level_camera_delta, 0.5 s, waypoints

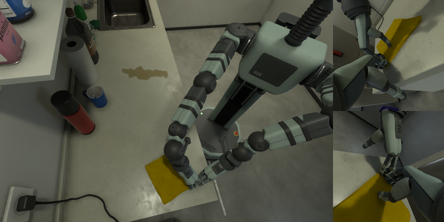R 144 733 96, 2 100 -1, 69 -2 -73, 34, tips 12 16 105, 17 62 105, 3 63 105, -10 63 102. L 228 744 112, -1 100 -6, 86 4 51, 81, tips 13 10 103, 18 -89 104, 3 -90 105, -11 -90 102. Camera 755, 6 87 49, 100 -7 0

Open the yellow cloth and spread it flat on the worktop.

R498501501500499499499t500499500i500500500m500500500r500500500 L501503501501500499500t500500500i500500500m500500500
